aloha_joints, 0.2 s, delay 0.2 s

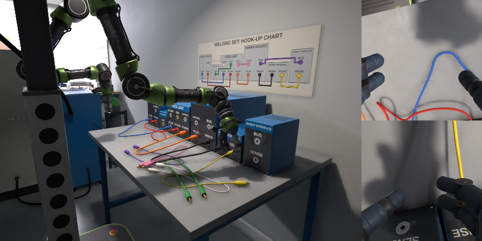R joints 20 11 76 -38 -75 -93, 517 -446 897, 12 0 -99, 15 99 2, 34, tips 0 -26 145, 12 25 146, -12 25 147. L joints 3 -43 138 -37 -79 -107, 228 291 1004, 5 -2 -100, 29 96 0, 84, tips 0 51 145, 12 -50 146, -12 -50 147. Torso joints 794. Base. Camera -149 -1044 1230, 55 80 -22, 82 -57 0
[0.053, -0.750, 2.405, -0.644, -1.376, -1.862, 0.67, 0.000, 0.051, 0.145, 0.012, -0.050, 0.146, -0.012, -0.050, 0.147, 0.354, 0.189, 1.331, -0.667, -1.311, -1.621, 0.27, 0.000, -0.026, 0.145, 0.012, 0.025, 0.146, -0.012, 0.025, 0.147, 0.794, 0.000, 0.000, 0.000]

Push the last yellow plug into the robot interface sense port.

[0.053, -0.751, 2.405, -0.644, -1.376, -1.862, 0.67, 0.000, 0.052, 0.145, 0.012, -0.050, 0.146, -0.012, -0.051, 0.147, 0.551, 0.261, 1.192, -0.685, -1.407, -1.361, 0.27, 0.000, -0.026, 0.146, 0.012, 0.025, 0.146, -0.012, 0.025, 0.147, 0.794, 0.000, 0.000, 0.000]
